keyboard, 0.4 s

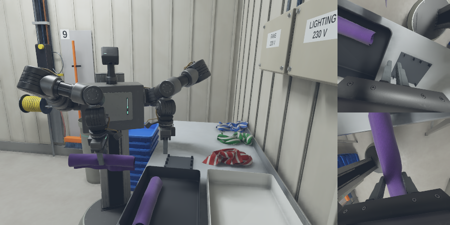R -279 430 855, -1 97 26, 2 26 -97, 44. L -10 431 943, 0 100 0, -2 0 100, 13. Base. Camera 558, 0 25 97, 100 -1 0

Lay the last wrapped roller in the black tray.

R> x6 B 0 0 2.6
